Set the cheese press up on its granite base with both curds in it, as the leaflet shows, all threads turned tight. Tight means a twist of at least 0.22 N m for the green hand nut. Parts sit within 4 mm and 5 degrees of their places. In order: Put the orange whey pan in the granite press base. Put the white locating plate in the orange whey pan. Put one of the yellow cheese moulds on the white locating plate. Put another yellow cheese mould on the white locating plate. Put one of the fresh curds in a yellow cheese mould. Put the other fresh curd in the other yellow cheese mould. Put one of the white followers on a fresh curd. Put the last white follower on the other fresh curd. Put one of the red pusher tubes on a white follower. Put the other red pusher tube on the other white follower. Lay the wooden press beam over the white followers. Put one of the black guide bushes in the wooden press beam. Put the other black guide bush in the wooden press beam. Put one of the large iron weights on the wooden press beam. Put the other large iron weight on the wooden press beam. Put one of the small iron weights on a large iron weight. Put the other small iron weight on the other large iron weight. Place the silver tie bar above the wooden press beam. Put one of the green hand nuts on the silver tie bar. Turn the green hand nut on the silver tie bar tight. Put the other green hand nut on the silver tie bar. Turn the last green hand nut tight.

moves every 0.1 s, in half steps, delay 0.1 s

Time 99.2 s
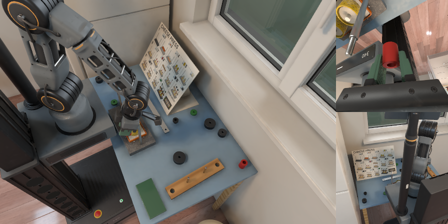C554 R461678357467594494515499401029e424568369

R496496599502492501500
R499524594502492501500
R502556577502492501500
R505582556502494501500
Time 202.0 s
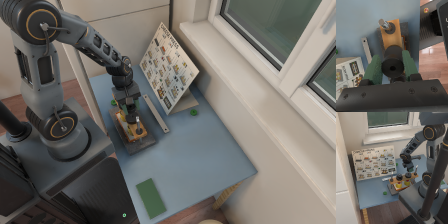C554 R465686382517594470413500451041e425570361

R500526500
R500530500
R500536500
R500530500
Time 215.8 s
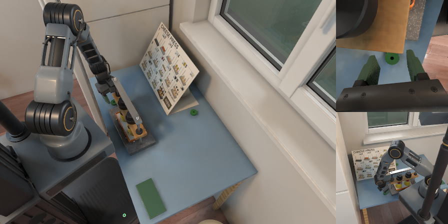C554 R433729431524594475428500430056e418603411

hold
hold
R504518500
R506534501
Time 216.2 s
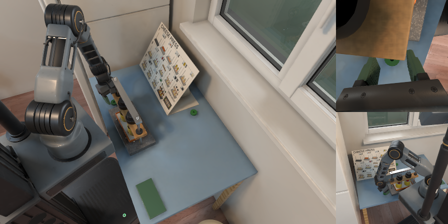C554 R433730431524594475428500430056e418604412

R504536500
R502528501502500501500
R500516500
hold
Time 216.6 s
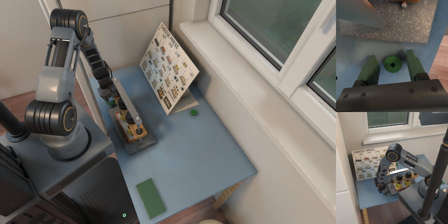C554 R434737431524594476428500431056e419610415

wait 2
R500500500500500500460
R500500500500500500460
R500500500500500500460
hold
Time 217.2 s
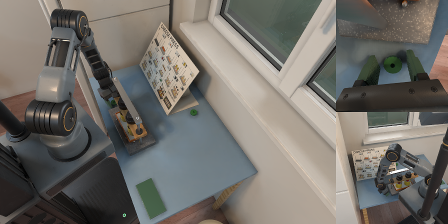C554 R434738431524594476428500430052e419610415

R501500498500500500460
R501500498500500500462
R500500500
hold
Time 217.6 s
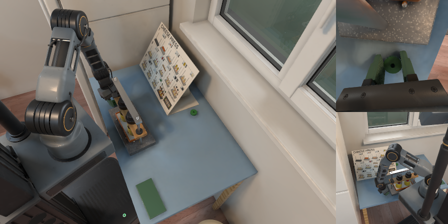C554 R434738431524594476428500430033e419610415

R500488500
R500468500
R500442500500498500500
R498418499500494500500
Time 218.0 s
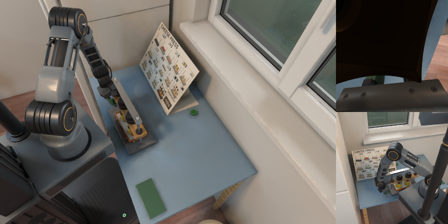C554 R434731431524594476429500430033e419605412

R497404498500484500500
R497400498498472499500
R497404498498466499500
R496408500498462499500
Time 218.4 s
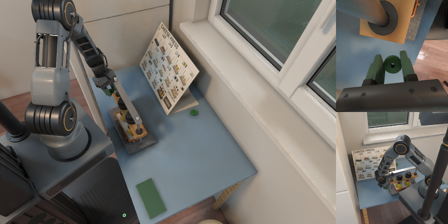C554 R433713431527594480440501420033e416592403

R494414499500462500500
R495416497500462500500
R495420497498464499500
R493422496498464499500
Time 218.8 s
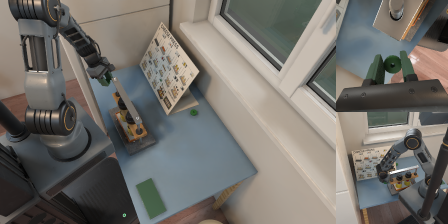C554 R432694431532594489464501407033e414580388

R491424495499462502500
R493426492499462502500
R496428491500464500500
R494430490500464500500
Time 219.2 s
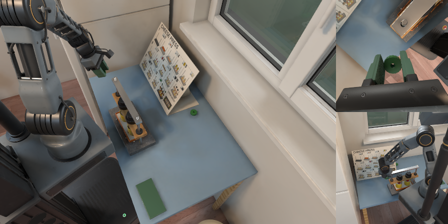C554 R430676429534594499495501400033e412570368

R495432488500462500500
R497434485498462499500
R498434483498464499500
R498436478500464500500
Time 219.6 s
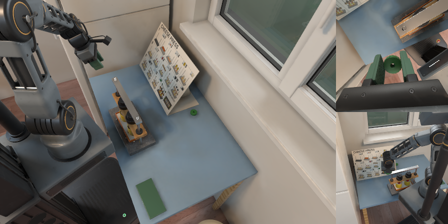C554 R429663426533594507519500402033e411567355

R504440472500462500500
R507444467500462500500
R512448463500464500500
R518454457498464499500
